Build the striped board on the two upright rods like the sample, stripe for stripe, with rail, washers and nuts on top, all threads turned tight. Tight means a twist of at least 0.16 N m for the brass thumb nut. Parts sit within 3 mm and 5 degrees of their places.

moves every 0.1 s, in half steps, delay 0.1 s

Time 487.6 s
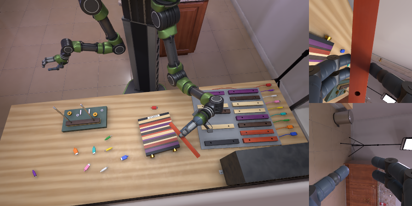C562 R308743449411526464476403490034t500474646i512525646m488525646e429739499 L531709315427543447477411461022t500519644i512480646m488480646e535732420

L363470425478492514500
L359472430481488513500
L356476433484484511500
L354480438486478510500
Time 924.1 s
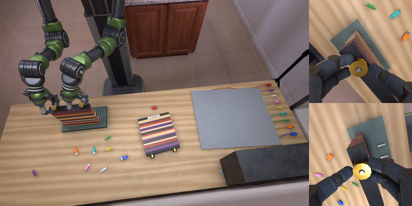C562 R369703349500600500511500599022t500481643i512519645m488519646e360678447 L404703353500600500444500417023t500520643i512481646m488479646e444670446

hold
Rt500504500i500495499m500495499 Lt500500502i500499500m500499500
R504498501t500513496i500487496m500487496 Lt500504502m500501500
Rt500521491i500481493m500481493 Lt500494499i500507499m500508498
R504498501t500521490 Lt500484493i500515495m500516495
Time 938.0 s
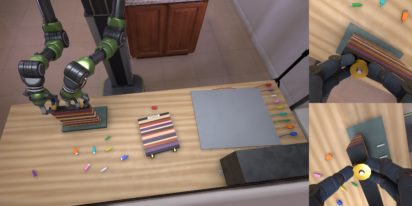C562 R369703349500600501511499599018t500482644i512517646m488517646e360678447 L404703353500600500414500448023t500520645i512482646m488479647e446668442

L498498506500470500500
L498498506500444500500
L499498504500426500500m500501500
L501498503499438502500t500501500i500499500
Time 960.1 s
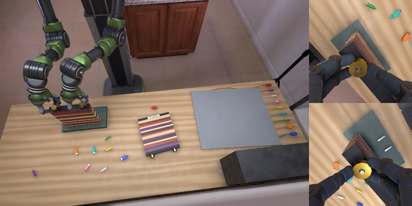C562 R369703349500600500546500589017t500483644i512517645m488516646e362677445 L404703353500600500444500417018t500517644i512483646m488481646e444670446

R503494503498508499500 Lt500479491i500517494m500517494
hold
Rt500519492i500484494m500484494
Lt500481492i500517494
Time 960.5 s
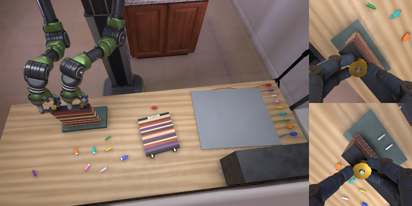C562 R369703349500600500548500588018t500482644i512517645m488517646e362677445 L403703353500600500444500417018t500517644i512483646m488481646e444670446

R504496501500502500500t500510496i500492497m500492497 Li500516494m500516494
Rt500500499i500499500m500499500 Lt500482492
R503496503500500500500t500498500i500501500m500501500
R503496503500498500500t500498500i500502500m500502500 Li500515494
R501496503500490500500
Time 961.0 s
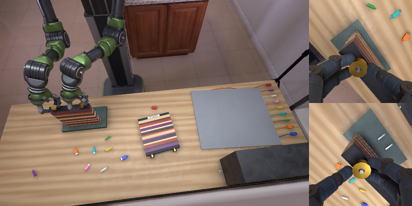C562 R369703349500600500548500588023t500480644i512520646m488518646e362676445 L404703353500600500444500417018t500517644i512483646m488481646e444670446

R499498502500478500500
R499498504500460500500
R499500504500440500500
R499498504498440499500i500499499
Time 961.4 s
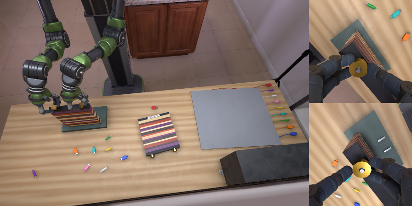C562 R369702349500600500533499594024t500479644i512521646m488519646e362677446 L404703353500600500444500417018t500517644i512483646m488481646e444670446

R499498502498460499500
hold
hold
R501498503
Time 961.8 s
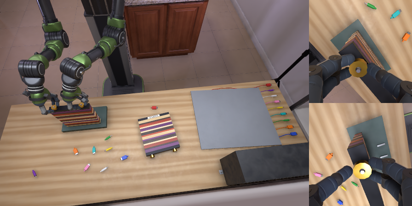C562 R369703349501600500511500599024t500479644i512521645m488520646e360678447 L404703353500600500444500417018t500517644i512483646m488481646e444670446

Ri500499500
hold
Rm500499499
L501496504
R501500504
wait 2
Rm500499500
hold
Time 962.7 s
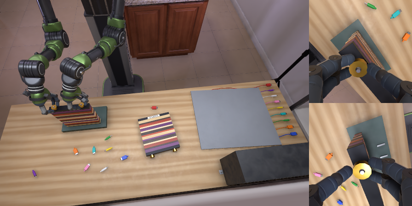C562 R369703349501600500511500599023t500479644i512520645m488519645e360678447 L404703353500600500444500417018t500517644i512483646m488481646e444670446

Lt500483493
Rt500496500i500504500m500505500 Lt500487495i500512496m500512496
Rt500486501i500514501m500516501 Lt500495499i500504499m500504499
Rt500483501i500517501m500521501 L499494504t500501500i500499500m500499500
Rt500486501m500515501 Lt500502500i500498500m500498500
Rm500507500 Lt500503500i500497500m500497500
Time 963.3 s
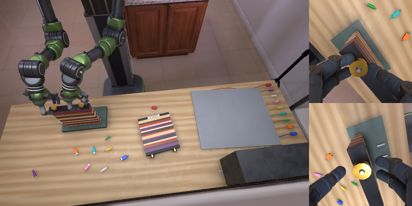C562 R369703349501600500511500599055t500464645i512535646m488537647e360678447 L403703353500600500444500417022t500519645i512481646m488479646e444670446

Rm500501500 Lt500503500i500496500m500496500
L501498503t500513500i500486500m500488500
Lt500517500i500480499m500485500
Lt500515500i500485500
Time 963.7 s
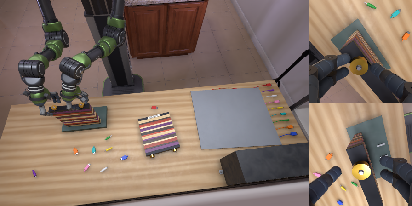C562 R369703349501600500511500599059t500461646i512537646m488538647e360678447 L403703353500600500444500417044t500530645i512469647m488470647e444670446

Li500493500
hold
Lm500498500
R501496503
hold
R501494503 L501494503
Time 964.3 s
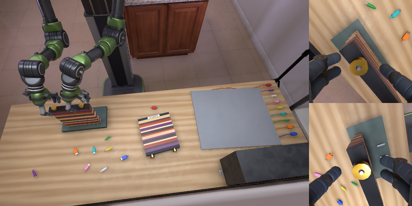C562 R369703349501600500511500599059t500461646i512537646m488538647e360678447 L403703353500600500444500417059t500538645i512462646m488462646e444670446

R501478503 L501472503
R499458504500502500500 L504446508500504500500
R491438514500512500500 L513426530500522500500
R480430527500524500500 L528420556500544500500
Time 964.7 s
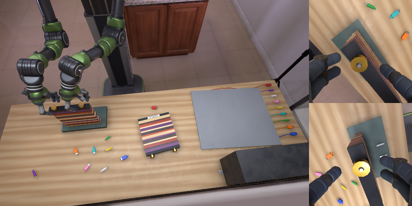C562 R369700349501600500512500599059t500461646i512537646m488538647e360677446 L403699353500600500444500417059t500538645i512462646m488462646e444669445

R468432546500542500500 L539426578500562500500
R457440559502556501500 L543434586500570500500
R453450564502562501500 L539450578502564501500
R454458561502558501500 L530464561502552501500
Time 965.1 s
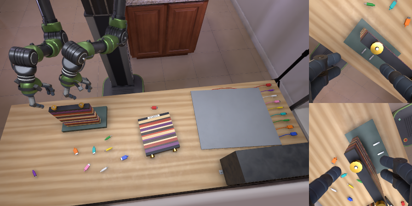C562 R364689355501600500532500595059t500461646i512537646m488538647e360677446 L409686364500600499421500438059t500538645i512462646m488462646e447672448

R461466548501548503500 L517480537502532501500
R471476537502536501500
R482486521502522501500 L502496507
hold
